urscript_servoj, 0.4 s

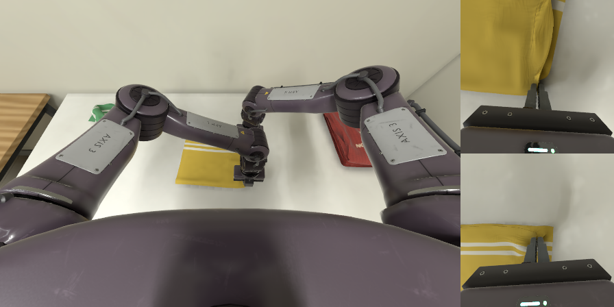R joints 83 10 -125 64 -51 9 -28, 534 -74 824, 0 5 -100, -4 -100 -5, 3. L joints 76 -5 -118 82 -62 -11 -5, 354 -69 817, 0 0 -100, -4 -100 0, 4. Torso joints 821. Base. Head 0 62. Camera 121 -1 1513, 47 0 -88, 0 -100 0
servoj([1.4417, 0.1696, -2.1774, 1.1229, -0.8973, 0.1601, -0.4879]) # right
rq_move(249) # right
servoj([1.3183, -0.0833, -2.0590, 1.4251, -1.0776, -0.1908, -0.0848]) # left
rq_move(246) # left
set_torso([0.821])
set_base([0.000, 0.000, 0.0000])
set_head([0.0011, 1.0806])

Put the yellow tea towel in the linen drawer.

servoj([1.4391, 0.1509, -2.1797, 1.0780, -0.9015, 0.1843, -0.5041]) # right
rq_move(244) # right
rq_move(241) # left
set_base([0.000, 0.000, -0.0003])
